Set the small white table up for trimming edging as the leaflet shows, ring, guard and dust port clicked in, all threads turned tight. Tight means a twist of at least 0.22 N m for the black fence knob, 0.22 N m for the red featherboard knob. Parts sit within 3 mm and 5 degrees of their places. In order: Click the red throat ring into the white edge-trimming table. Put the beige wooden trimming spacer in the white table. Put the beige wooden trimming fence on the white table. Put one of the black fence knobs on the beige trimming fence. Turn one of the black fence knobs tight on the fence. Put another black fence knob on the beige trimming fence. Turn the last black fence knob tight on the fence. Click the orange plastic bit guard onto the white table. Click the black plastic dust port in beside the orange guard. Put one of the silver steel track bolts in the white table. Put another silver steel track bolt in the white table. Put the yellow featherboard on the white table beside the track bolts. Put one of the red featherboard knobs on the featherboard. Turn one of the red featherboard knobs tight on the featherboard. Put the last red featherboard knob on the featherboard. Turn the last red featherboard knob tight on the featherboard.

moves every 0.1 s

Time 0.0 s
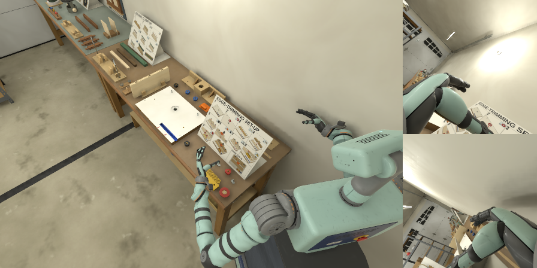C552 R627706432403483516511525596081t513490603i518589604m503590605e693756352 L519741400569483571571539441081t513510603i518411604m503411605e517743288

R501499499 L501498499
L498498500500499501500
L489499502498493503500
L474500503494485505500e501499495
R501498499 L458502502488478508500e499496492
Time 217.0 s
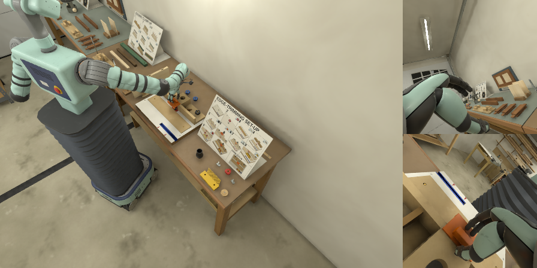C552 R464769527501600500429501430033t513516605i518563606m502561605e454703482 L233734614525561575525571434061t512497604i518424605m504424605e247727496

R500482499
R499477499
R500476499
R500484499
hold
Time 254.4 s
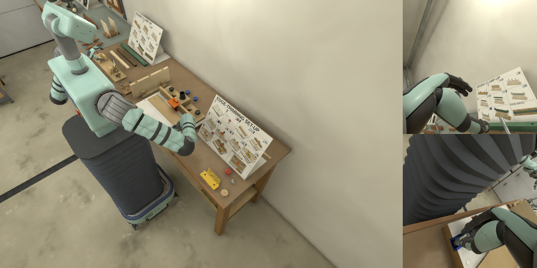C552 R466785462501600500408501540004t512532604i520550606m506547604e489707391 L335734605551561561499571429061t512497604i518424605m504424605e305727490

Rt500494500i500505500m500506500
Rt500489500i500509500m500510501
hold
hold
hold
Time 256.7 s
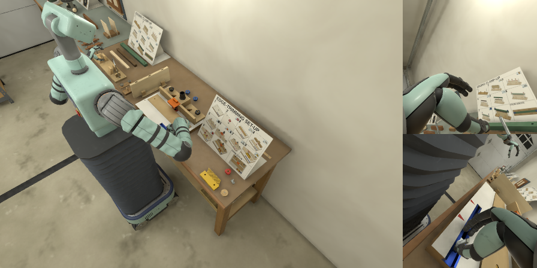C552 R462786467500600500436500577025t512521604i520558605m506558605e485710386 L335734605551561561499571429061t512497604i518424605m504424605e305727490

R489500512
R488500514
R486499516i500502500
R485499517i500503500
R485499517
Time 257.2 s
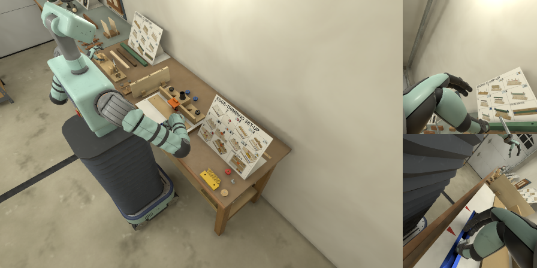C552 R455786475500600500436500577025t512520604i520558605m506558605e484714394 L335734605551561561499571429061t512497604i518424605m504424605e305727490

R486499517
R486499517
R486499517
R485499516i500499500
R486499516
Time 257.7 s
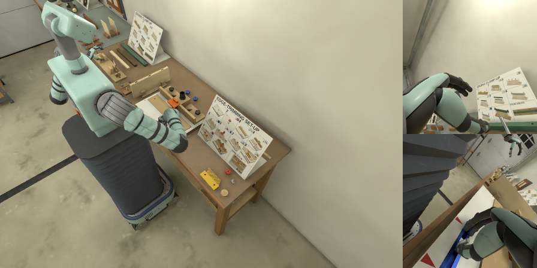C552 R447786484500600500436500577026t512520604i520559605m506558605e481718403 L335734605551561561499571429061t512497604i518424605m504424605e305727490

R488499514
R490499511i500500501
R494499507
R497499504
Ri500502500
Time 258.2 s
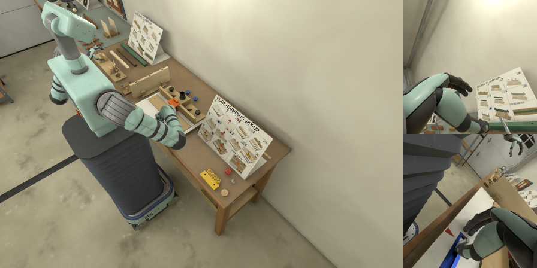C552 R442786491500600500436500577025t512520604i520557605m506559605e478720408 L335734605551561561499571429061t512497604i518424605m504424605e305727490

hold
hold
hold
R502497497
R504493494
R505483495
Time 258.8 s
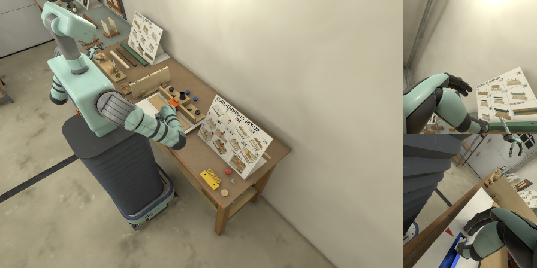C552 R442786490500600500436500577026t512520604i520559605m506559605e479720407 L335734605551561561499571429061t512497604i518424605m504424605e305727490

R504473496
R502470497
R501474498
R500484499
hold
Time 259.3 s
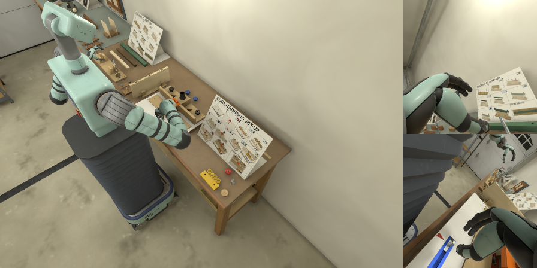C552 R444773489500600500436500577026t512520604i520559605m506559605e484714405 L335734605551561561499571429061t512497604i518424605m504424605e305727490

hold
hold
R501492499501504499500t501502500i500499500m500499500
R501485498502508498500t501507499i500497499m500496499
R504482495504510497500t501502500i500499500m500499500
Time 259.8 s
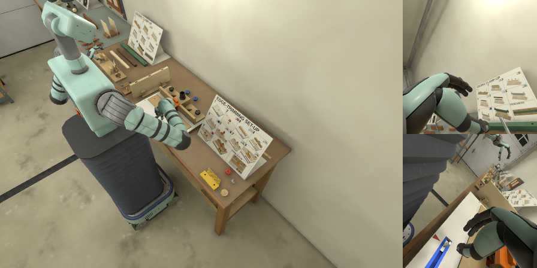C552 R444769488502600502442500581021t513524604i520557605m506557605e484714403 L335734605551561561499571429061t512497604i518424605m504424605e305727490

R508483491505512495500t500499500
R513486487507514495500
R517491482509515496500
R521495478510515496500
R524498476510515495500
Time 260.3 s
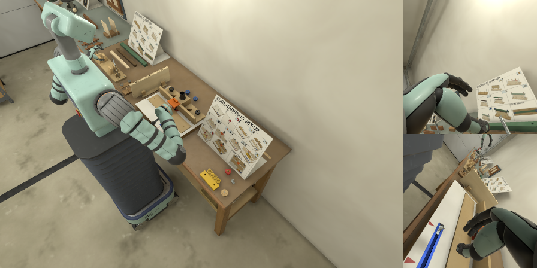C552 R453763480513598515466490593024t513522604i520558605m506558605e479717385 L335734605551561561499571429061t512497604i518424605m504424605e305727490

R525500476510515495500
R525501476510515495500
R525501476510515495500
R524500476510515495500
R524501476510515495500
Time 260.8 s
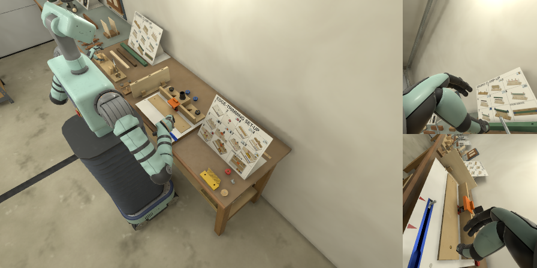C552 R467763467527592527491474596024t513521604i520558605m506558605e465717363 L335734605551561561499571429061t512497604i518424605m504424605e305727490

R525501477510516495500
R525501477510516495500
R525501477510515495500
R525501477510515495500
R525501477510516495500
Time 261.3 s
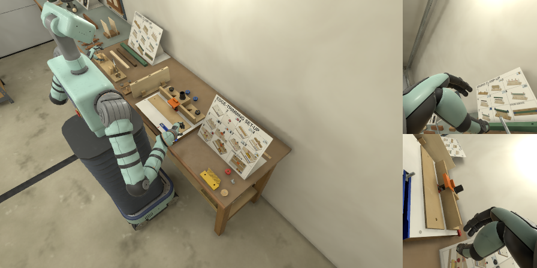C552 R479763456541585534513458590024t513521604i520558605m506558605e442719351 L335734605551561561499571430061t512497604i518424605m504424605e305727490

R524501477510516495500
R524502477510516495500
R525502477510516495500
R525501478509515496500
R525501478508516498500
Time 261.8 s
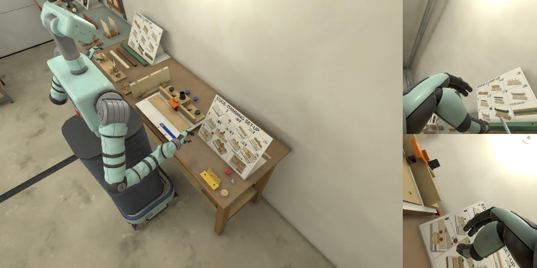C552 R492763443557574534532441574024t513521604i520558605m506558605e417725356 L335734605551561561499571430061t512497604i518424605m504424605e305727490

R526501478507516501500
R526501478505516504500
R527500478504516507500
R527500479503516509500
R527499479503516510500
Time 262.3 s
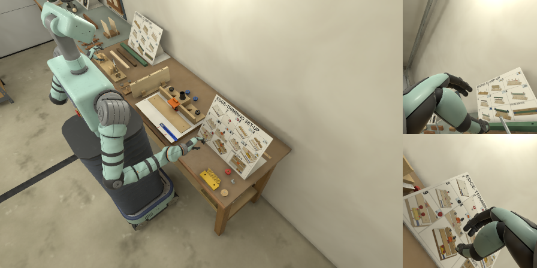C552 R508764429559578523560440553024t513521604i520558605m506558605e412729363 L335734605551561561499571430061t512497604i518424605m504424605e305727490

R527499479503516511500
R527499479502515511500
R528499479502515511500
R528499478502516511500
R527499478502516511500
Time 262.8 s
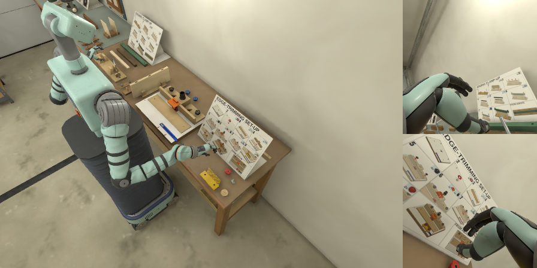C552 R521763418548587513581451532024t513521604i520558605m506558605e419731365 L335734605551561561499571430061t512497604i518424605m504424605e305727490

R527499479503515511500
R527499479502515511500
R528499479502515511500
R528499479502516510500
R527499479502516510500
